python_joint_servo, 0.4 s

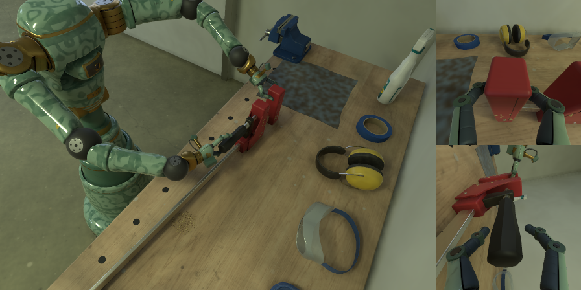R joints 62 9 -49 45 133 -43 -85, 576 63 986, 36 93 -3, 10 -1 100, 43, tips 0 -29 96, 0 25 97. L joints 100 56 -115 78 -143 14 -25, 602 309 1000, 90 -10 -43, -11 -99 -1, 31, tips 0 20 95, 0 -22 96. Torso joints 381. Camera 820 -404 1614, -32 54 -78, 83 55 4
right.servo_j([1.083, 0.150, -0.862, 0.790, 2.325, -0.756, -1.483])
right.gripper.move(0.043)
right.move_thumb(0.000, -0.029, 0.096)
right.move_index(0.000, 0.025, 0.097)
left.servo_j([1.748, 0.977, -2.007, 1.353, -2.494, 0.244, -0.436])
left.gripper.move(0.031)
left.move_thumb(0.000, 0.020, 0.095)
left.move_index(0.000, -0.022, 0.096)
torso.move(0.381)

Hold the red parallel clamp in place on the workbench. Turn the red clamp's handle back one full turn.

right.servo_j([1.255, 0.159, -1.111, 0.678, 2.394, -0.850, -0.604])
right.gripper.move(0.035)
right.move_thumb(0.000, -0.021, 0.096)
right.move_index(0.000, 0.018, 0.096)
left.servo_j([1.754, 0.975, -2.014, 1.349, -2.487, 0.238, -0.440])
left.gripper.move(0.016)
left.move_thumb(0.000, -0.011, 0.078)
left.move_index(0.000, 0.021, 0.064)
torso.move(0.380)
